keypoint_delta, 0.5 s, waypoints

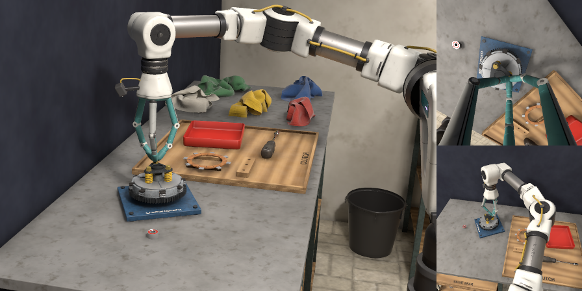R -136 501 1314, 0 100 0, 1 0 100, 0, tips 0 -5 198, 5 4 198, -6 3 198. Base. Camera 609, 1 34 94, 100 -2 0

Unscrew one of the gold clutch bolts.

R500504500521500513482500485t500508497i488493495m512493495 B500500500
